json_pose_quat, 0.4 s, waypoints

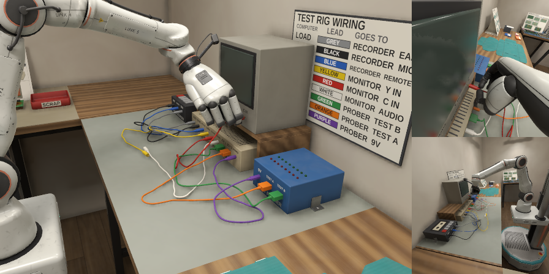R 690 34 142, 42 1 -91, -1 -100 -2, 0, tips 25 53 155, 26 79 157, 9 61 105, -14 57 94, -30 55 85. Base. Camera 213 -801 519, 39 83 -40, 91 -42 0
{"arm": {"position": [0.690, 0.034, 0.142], "rotation": [0.009, -0.977, 0.004, -0.214], "gripper": 0.000, "thumb": [0.025, 0.053, 0.155], "index": [0.026, 0.079, 0.157], "middle": [0.009, 0.061, 0.105], "ring": [-0.014, 0.057, 0.094], "little": [-0.030, 0.055, 0.085]}, "base": [0.000, 0.000, 0.000]}

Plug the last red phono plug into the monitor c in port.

{"arm": {"position": [0.693, 0.035, 0.144], "thumb": [0.024, 0.059, 0.153], "index": [0.027, 0.071, 0.155], "middle": [0.009, 0.062, 0.104], "ring": [-0.014, 0.058, 0.093], "little": [-0.030, 0.056, 0.083]}}
